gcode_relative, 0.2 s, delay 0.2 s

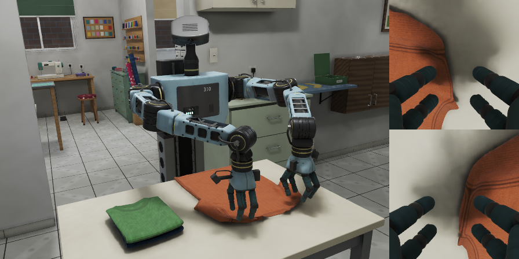R 608 -105 53, 0 0 -100, -97 23 0, 41, tips 18 -29 131, 19 29 131, -19 28 131, -19 -29 131. L 605 117 52, 0 0 -100, 97 22 0, 38, tips 19 28 131, 19 -27 131, -19 -27 131, -19 27 131. Base. Camera 1324 -575 548, -87 40 -27, 42 90 -4

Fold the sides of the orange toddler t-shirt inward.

T1 G91 G1 X-4.0 Y-0.2 Z15.3 A0.0 B0.0 C0.0 S40.7
T2 G91 G1 X-3.4 Y-0.2 Z15.9 A0.0 B0.0 C0.0 S40.1
